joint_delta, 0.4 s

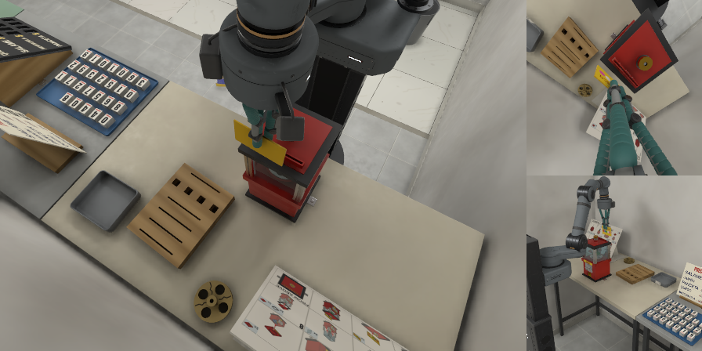R joints 25 -48 21 71 -39 109 80, 543 60 360, 0 -7 -100, -100 3 0, 7. Torso joints 854. Base. Camera 755 191 754, -35 -21 -91, -50 86 -1

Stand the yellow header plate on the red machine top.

R535394480555512469583493
